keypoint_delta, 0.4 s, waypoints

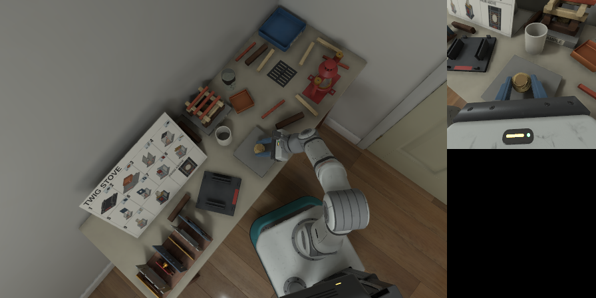R 29 1280 356, -76 64 7, 9 0 100, 40. Camera 1340, -8 96 27, 100 9 0

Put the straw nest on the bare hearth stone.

R500518500500499504499499495
